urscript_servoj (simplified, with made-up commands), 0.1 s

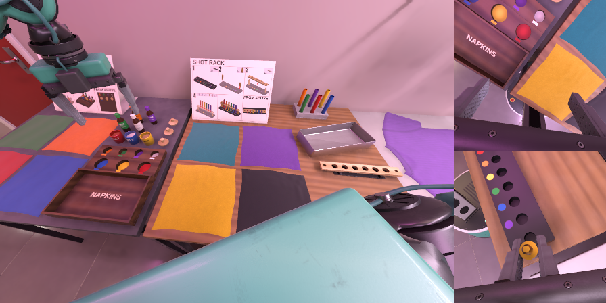R joints 29 133 -120 93 9 69 -163, -27 -677 901, 40 47 -79, 76 -65 0, 19. L joints 118 37 -93 105 -65 97 -111, 513 138 1143, 0 0 -100, 0 -100 0, 110. Torso joints 583. Base. Camera 124 -29 1369, 60 -22 -77, -35 -94 0
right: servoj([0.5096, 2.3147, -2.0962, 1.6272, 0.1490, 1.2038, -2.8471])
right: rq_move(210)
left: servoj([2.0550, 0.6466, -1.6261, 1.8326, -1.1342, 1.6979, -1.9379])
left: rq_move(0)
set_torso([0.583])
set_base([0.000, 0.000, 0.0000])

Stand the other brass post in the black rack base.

right: servoj([0.5164, 2.3116, -2.1082, 1.6289, 0.1459, 1.1940, -2.8540])
right: rq_move(255)
set_base([0.000, 0.000, -0.0002])
